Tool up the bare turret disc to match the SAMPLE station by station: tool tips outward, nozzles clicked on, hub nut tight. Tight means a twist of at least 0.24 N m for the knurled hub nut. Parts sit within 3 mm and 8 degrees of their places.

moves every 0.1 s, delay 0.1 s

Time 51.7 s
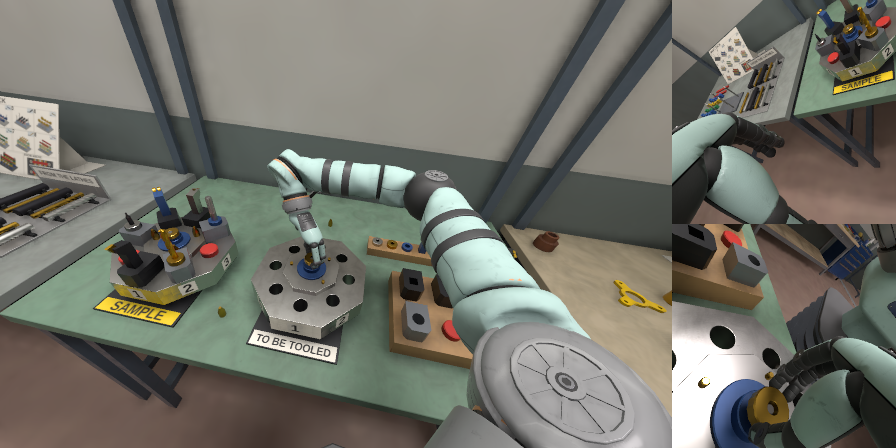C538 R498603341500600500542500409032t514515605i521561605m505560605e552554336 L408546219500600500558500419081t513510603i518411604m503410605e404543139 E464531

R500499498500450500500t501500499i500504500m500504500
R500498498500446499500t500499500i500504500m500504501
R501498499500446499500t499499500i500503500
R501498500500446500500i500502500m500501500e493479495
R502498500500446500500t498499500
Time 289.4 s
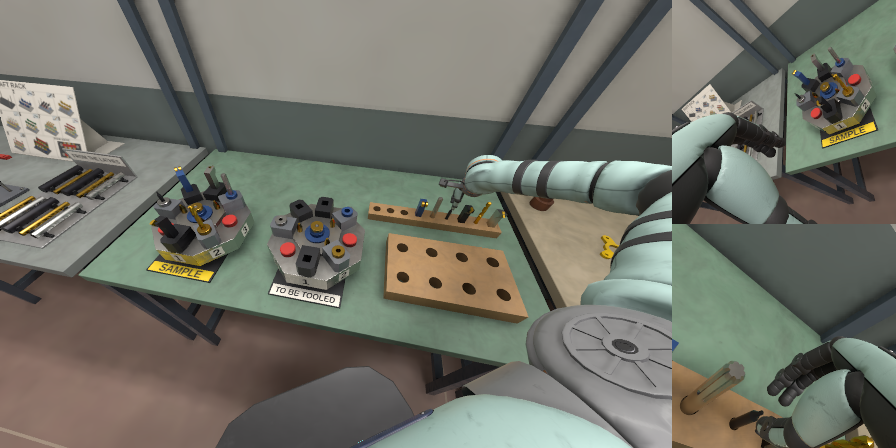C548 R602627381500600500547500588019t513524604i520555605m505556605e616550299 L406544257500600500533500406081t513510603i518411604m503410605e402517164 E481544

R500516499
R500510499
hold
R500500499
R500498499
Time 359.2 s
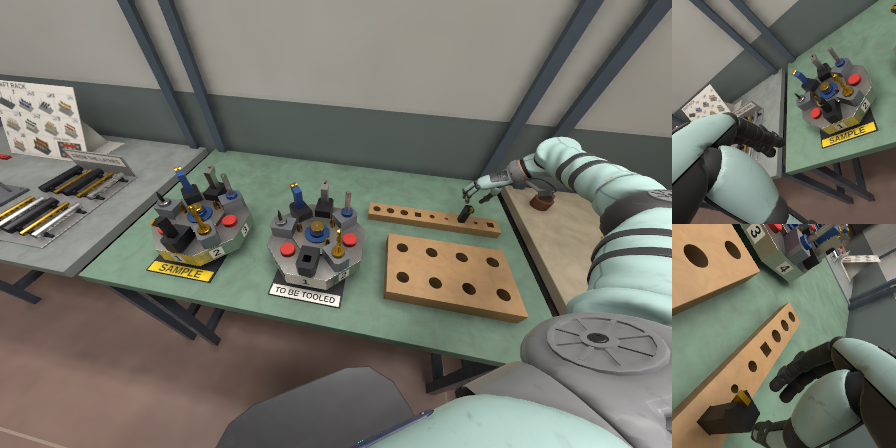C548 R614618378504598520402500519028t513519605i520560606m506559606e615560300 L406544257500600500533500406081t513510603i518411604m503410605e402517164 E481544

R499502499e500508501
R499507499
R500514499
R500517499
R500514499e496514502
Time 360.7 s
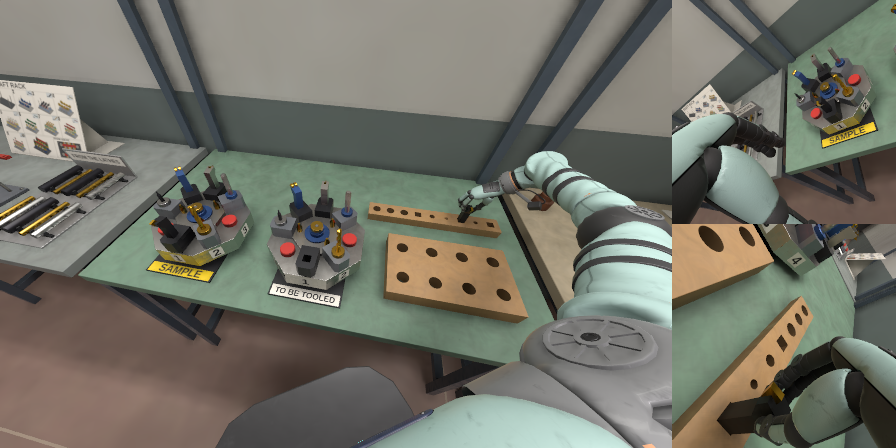C548 R613627378504598520402500519017t513523605i520553606m506553606e613568301 L406544257500600500533500406081t513510603i518411604m503410605e402517164 E481544

Rt501511497i499497498m499497498
Rt501518495i499496498m499496497
Rt501517495i499494498m500494497
hold
Ri499492497
hold
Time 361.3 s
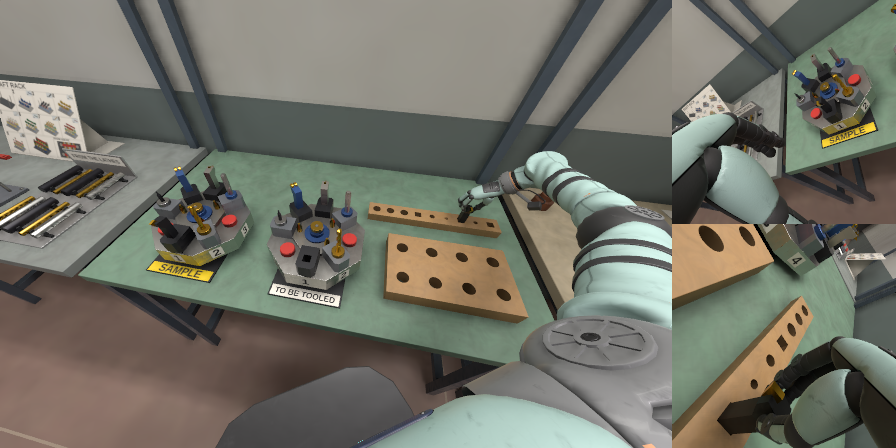C548 R613627378504598520402500519015t513525604i520553606m506553605e613568301 L406544257500600500533500406081t513510603i518411604m503410605e402517164 E481544

hold
R500491499
R500483498
R499473498e506494495
R498463498e506495494
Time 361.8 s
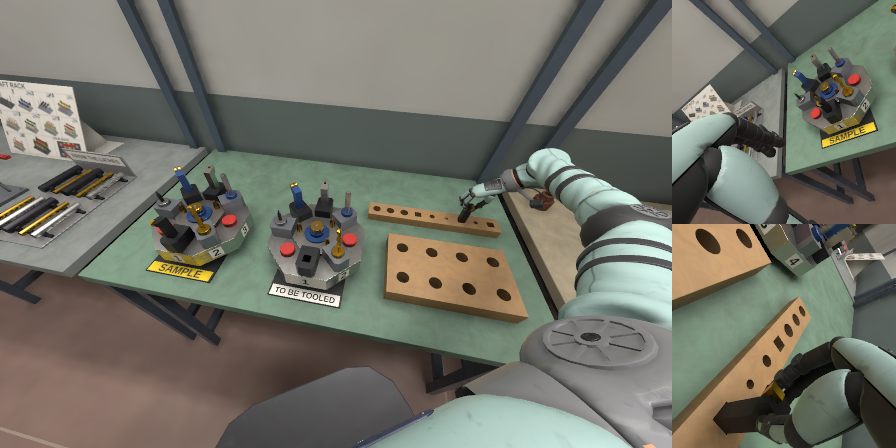C548 R613623378504598520402500519015t513525605i520553605m506553605e615566299 L406544257500600500533500406081t513510603i518411604m503410605e402516164 E481544

R497455497e507490494
R493449495e508488493
R482449491
R471452487
R462457483
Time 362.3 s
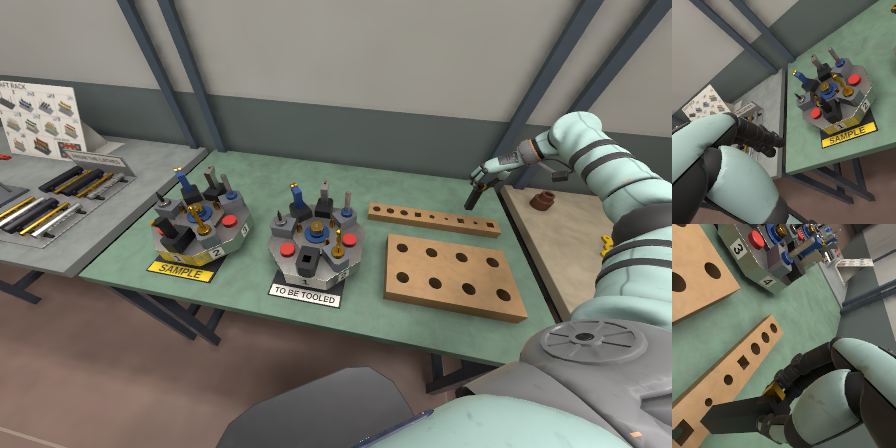C548 R608599376505598521402501519015t513525605i520553605m506553605e621558293 L406544257500600500533500406081t513510603i518411604m503410605e402517164 E481544

R456462480
R453468479
R451471478
R450475478
R449478477
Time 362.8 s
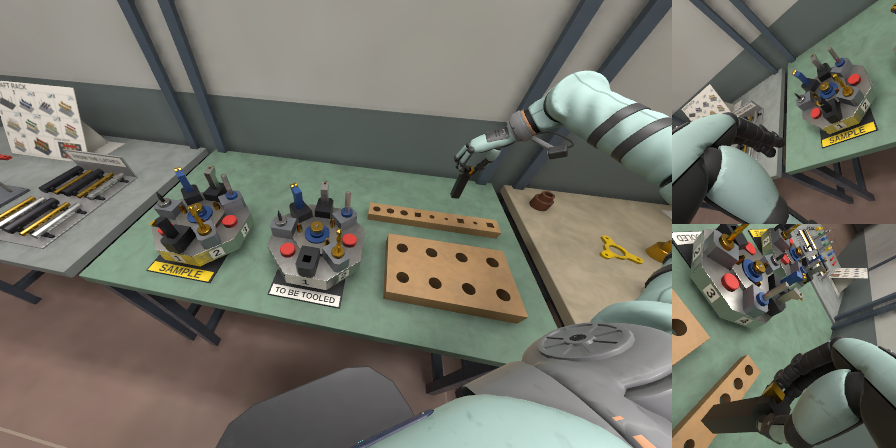C548 R583581366505598521402501519015t513525605i520553605m506553605e624545285 L406544258500600500533500406081t513510603i518411604m503410605e402517164 E481544

R449480477
R448481477
R447483477
R446485477
R446488477
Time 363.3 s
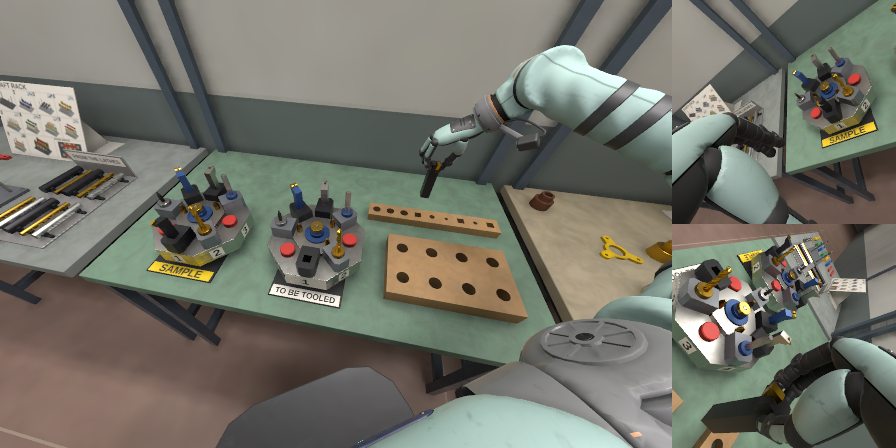C548 R555572354505598521402501519015t513525605i520553605m506553605e622544290 L406544258500600500533500406081t513510603i518411604m503410605e402517164 E481544

R446490476
R446491476
R446492476
R445495476
R445498476
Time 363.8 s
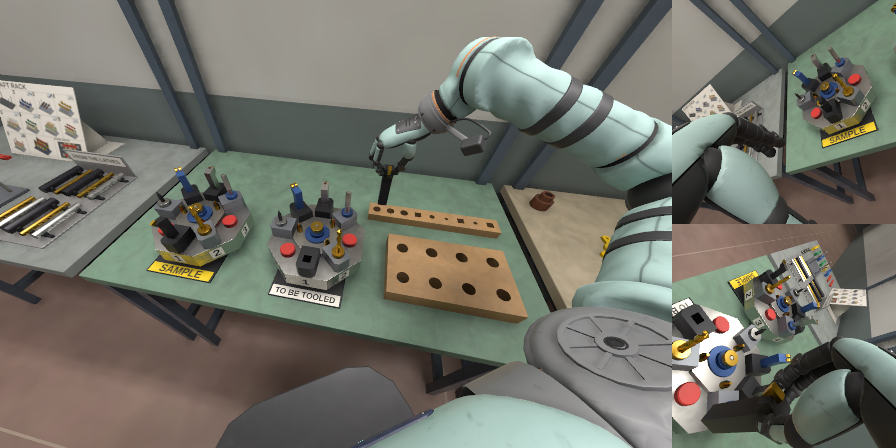C548 R526568341505598521402501519015t513525605i520553605m506553605e609548306 L406544258500600500533500406081t513510603i518411604m503410605e402517164 E481544

R446502475
R446506475
R448513476
R452520478
R464528483
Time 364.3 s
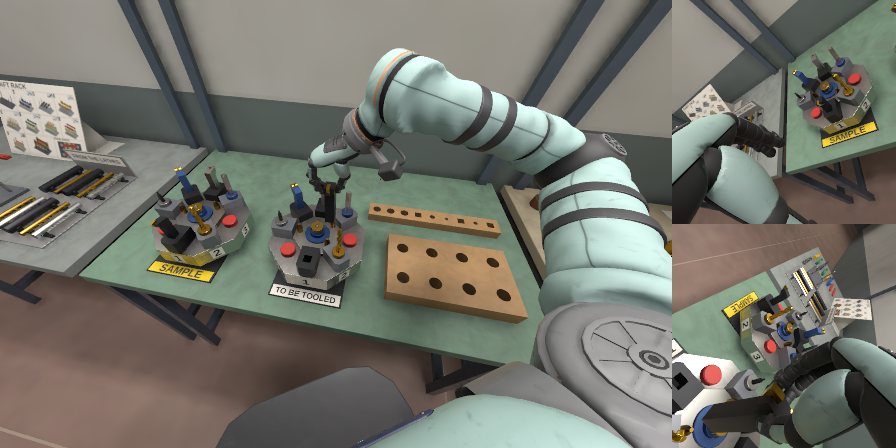C548 R497573329505598521402501519015t513525605i520553605m506553605e586551322 L406544257500600500533500406081t513510603i518411604m503410605e402517164 E481544

R476535488
R488540493t502515496m499493497e489533503
R497541496
R501531498
R501518498
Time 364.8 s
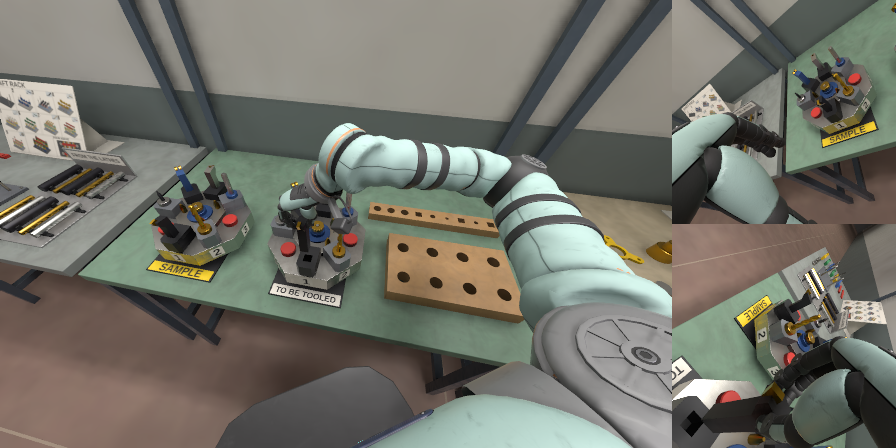C548 R488594325504598520402500519015t513525605i520553605m505553605e580565323 L406544257500600500533500406081t513510603i518411604m503410605e403516164 E481544

R501508498
hold
hold
hold
hold
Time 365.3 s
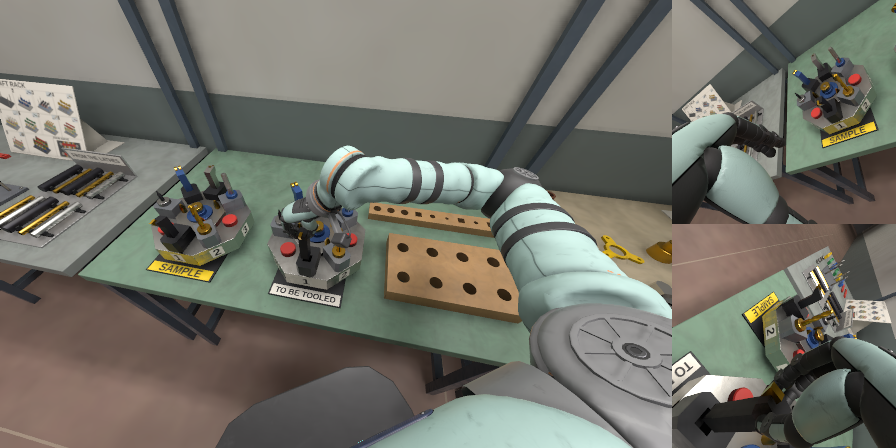C548 R488597325504598520402500519015t513525605i520553605m505553605e581567322 L406544257500600500533500406081t513510603i518411604m503410605e403517164 E481544

hold
hold
R502498499
hold
hold
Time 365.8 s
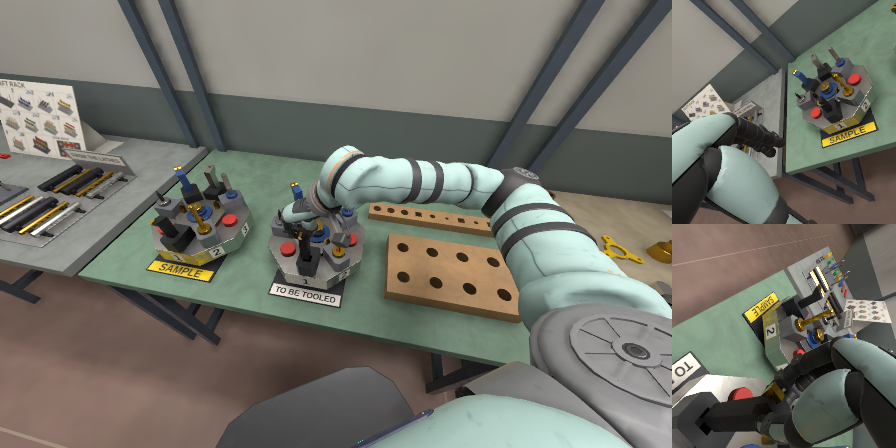C548 R488597325504598520402500519015t513525605i520553605m505553605e581567322 L406544257500600500533500406081t513510603i518411604m503410605e403517164 E481544

hold
R502499499
R502500499
R502500499
R502499498
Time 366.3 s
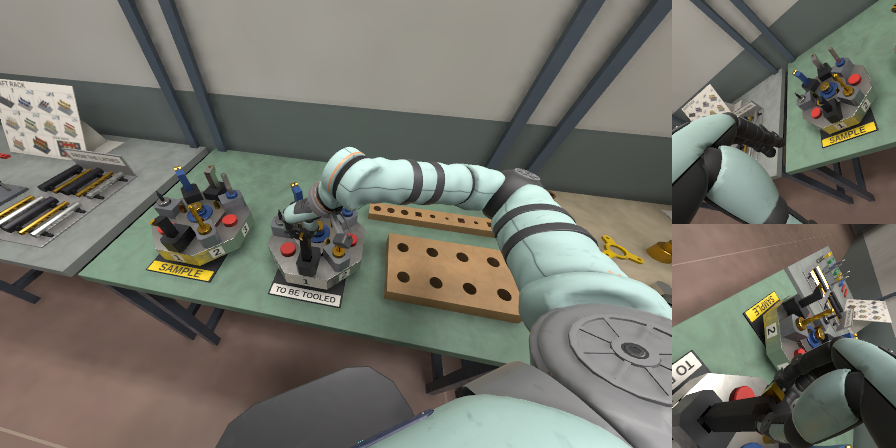C548 R488598325504598520402500519015t513525605i520553605m505553605e581567322 L406544257500600500533500406081t513510603i518411604m503410605e403517164 E481544

hold
R501498499
hold
hold
R501498499
R501500499
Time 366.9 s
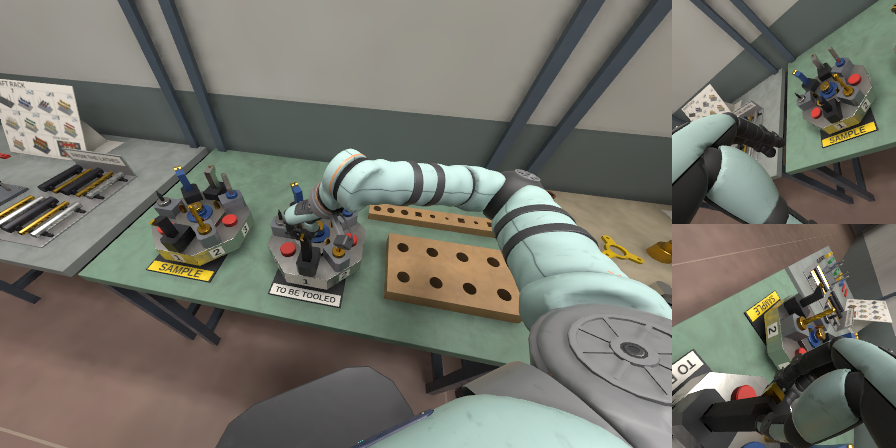C548 R489599325504598520402500519015t513525605i520553605m505553605e582568322 L406544257500600500533500406081t513510603i518411604m503410605e402517164 E481544

R501503499
R501504499
R501502499
hold
hold
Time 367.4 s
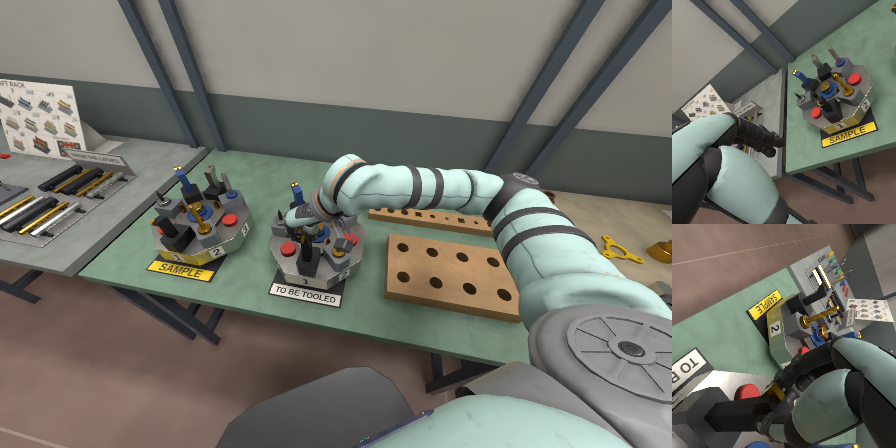C548 R489601325504598520402500519015t513525605i520553605m505553605e582569321 L406544257500600500533500406081t513510603i518411604m503410605e402517164 E481544

hold
R499502498501500499500
R499506497502500499500
R500510498501500499500t500515495i498492498
R501511499
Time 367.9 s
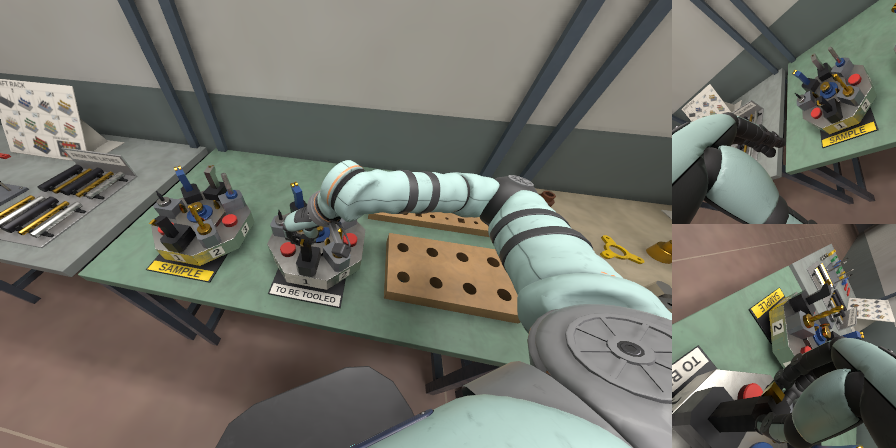C548 R488604324506597522402501519015t513525605i520553605m505553605e581571321 L406544257500600500533500406081t513510603i518411604m503410605e403517164 E481544

R501508499
R501505498
hold
R500499499
hold
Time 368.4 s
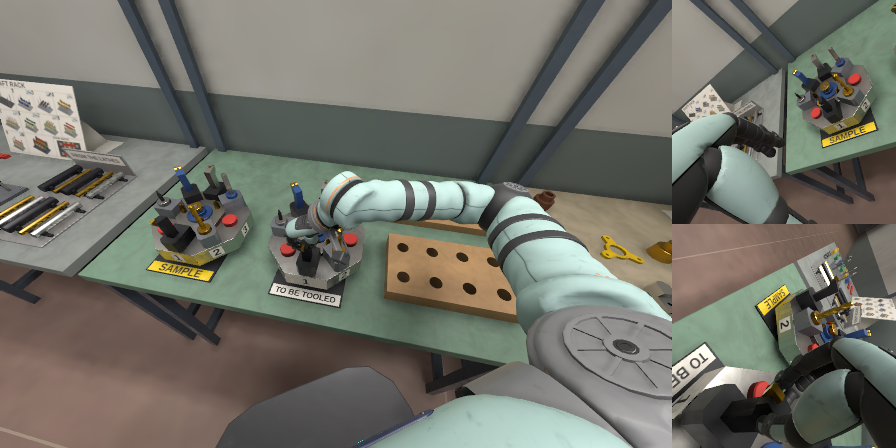C548 R488608324506597522402501519015t513525605i520553606m505553605e581573321 L406544257500600500533500406081t513510603i518411604m503410605e402517164 E481544

hold
Rt501511497i499494498m500495498
Rt500504499i500498499m500498499
R501499499t500499500i500501500m500501500
Rt500499500i500502500
Rt500499500i500502500m500502500
Rt500498500i500503500m500503500
Rt500494500i500505500m500506500
Rm500504500
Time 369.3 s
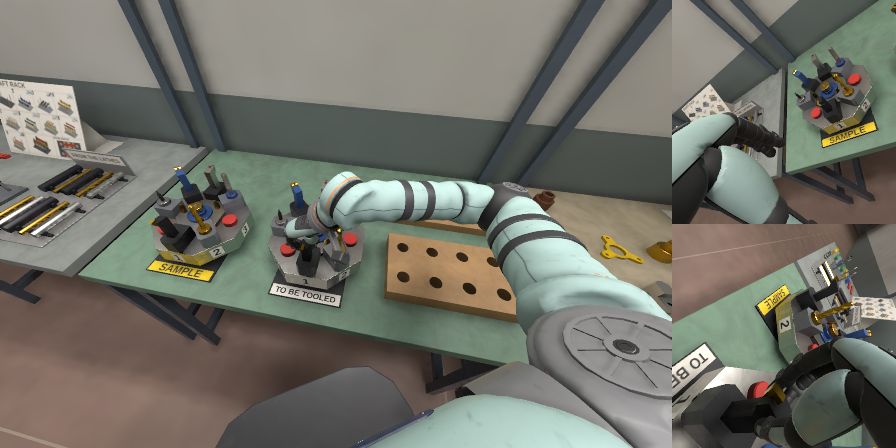C548 R488608324506597522402502519021t512522605i520556605m505556605e581573321 L406544257500600500533500406081t513510603i518411604m503410605e402517164 E481544

Rt500497500
hold
R501498499
R501493499
R502485500t500499500i500501500m500502500
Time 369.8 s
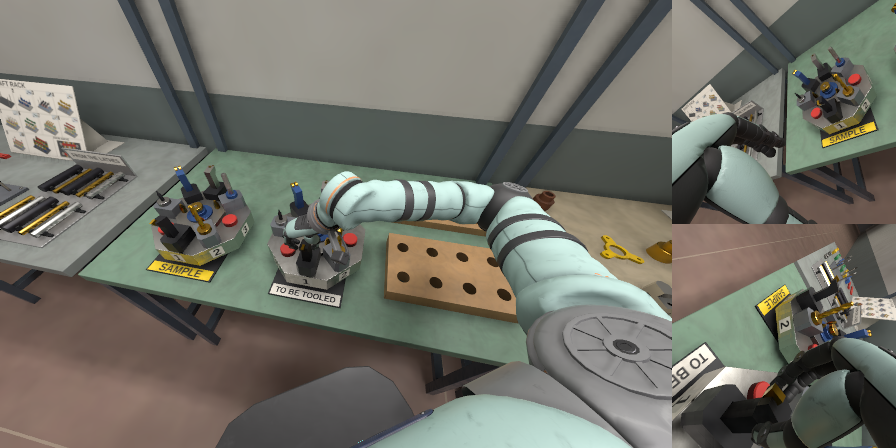C548 R488607324506597522402502519029t512518605i520560605m505559605e581573321 L406544257500600500533500406081t513510603i518411604m503410605e402517164 E481544

R508475503500502500500t500494500i500507500m500507500
R517467506499504501500t500490500i500511500m500511500
R528464510497507501500
R538465515495510501500
R544469517495512502500
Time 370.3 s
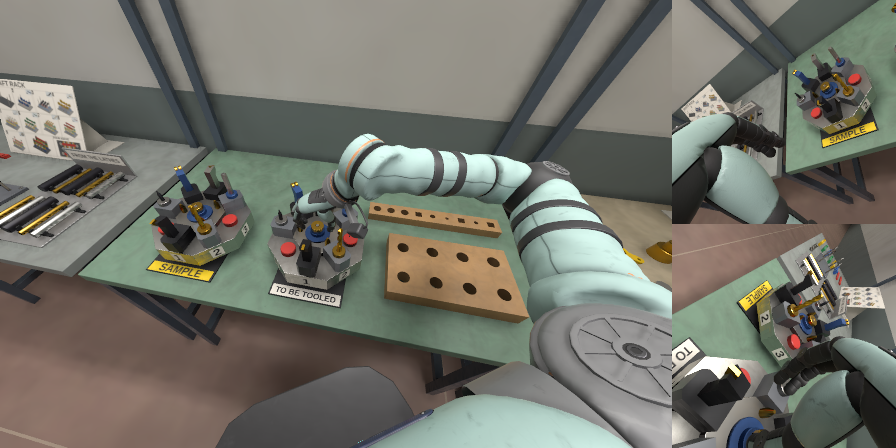C548 R500590329506598517404501529048t512509605i520570605m505570605e592559319 L406544257500600500533500406081t513510603i518411604m503410605e403517164 E481544

R546473518495513502500e539479477
R548476519495513502500
R549478520495513502500
R550482520495513502500
R549485519495513503500
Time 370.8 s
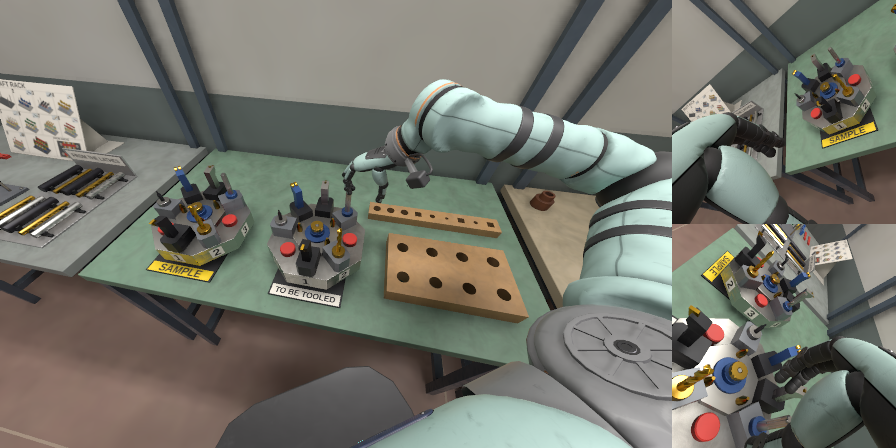C548 R526578340504600506414500551050t512508605i520571605m505571605e613547303 L406544257500600500533500406081t513510603i518411604m503410605e402517164 E481544

R544489517496512503500
R538494515497510502500
R527498510498507501500
R515500506499505501500
R506499502
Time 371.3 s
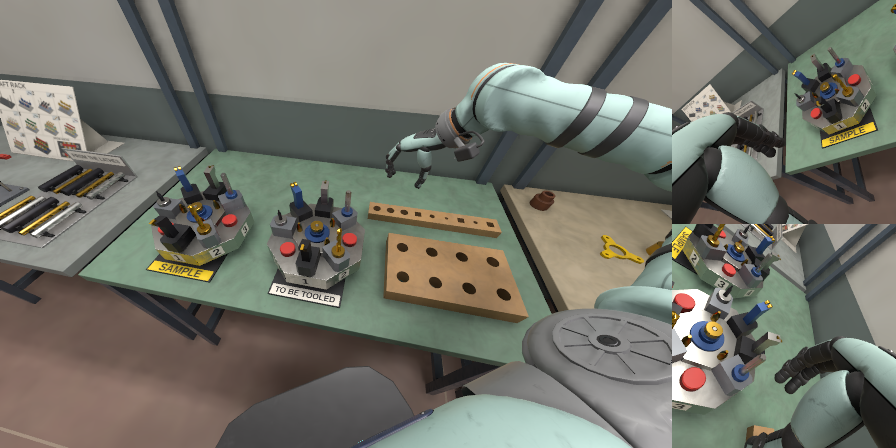C548 R543576347499600500424499565050t512508605i520571605m505571605e621539290 L406544257500600500533500406081t513510603i518411604m503410605e402517164 E481544

R502498500
hold
R500499499
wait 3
R499499499
hold
hold
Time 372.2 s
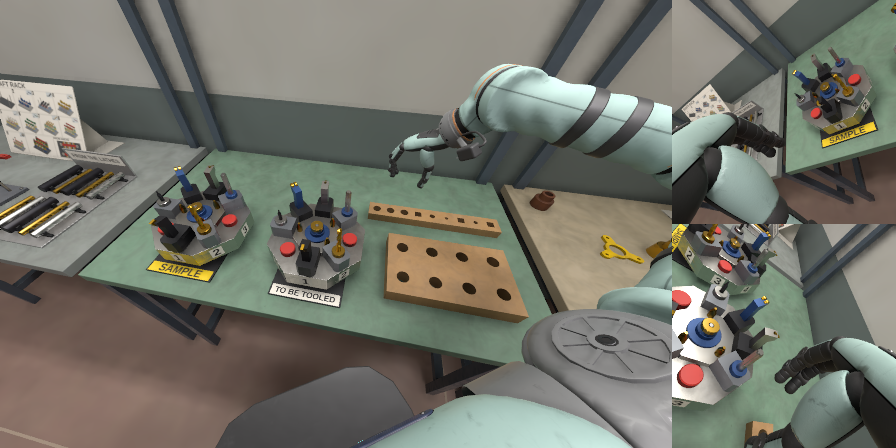C548 R543576347500600500424499565050t512508605i520571605m505571605e621539290 L406544257500600500533500406081t513510603i518411604m503410605e402517164 E481544

hold
hold
hold
hold
hold
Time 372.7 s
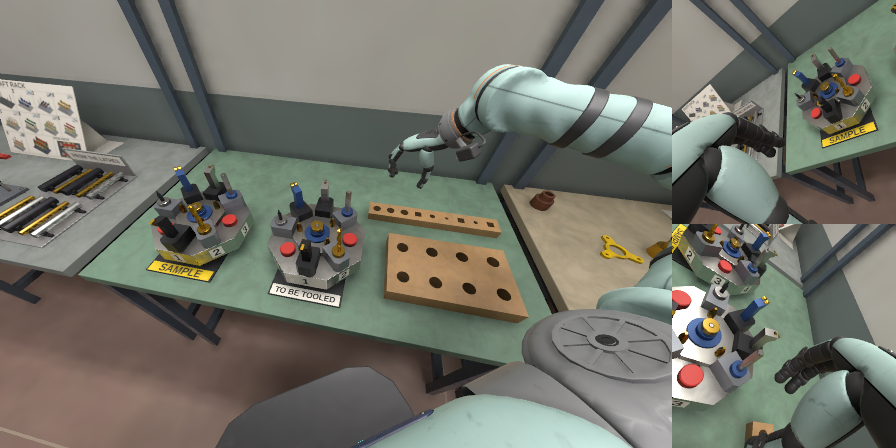C548 R543576347500600500424499565050t512508605i520571605m505571605e621539290 L406544257500600500533500406081t513510603i518411604m503410605e402517164 E481544

hold
hold
hold
hold
hold
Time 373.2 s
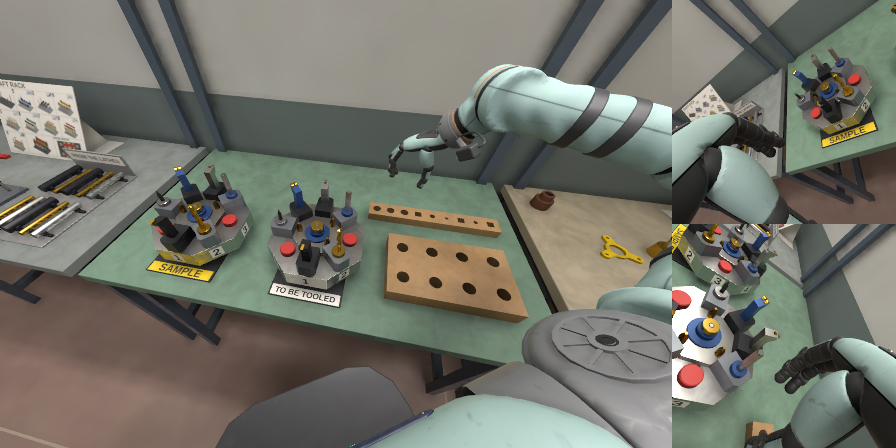C548 R543576347500600500424499565050t512508605i520571605m505571605e621539290 L406544257500600500533500406081t513510603i518411604m503410605e402517164 E481544

done
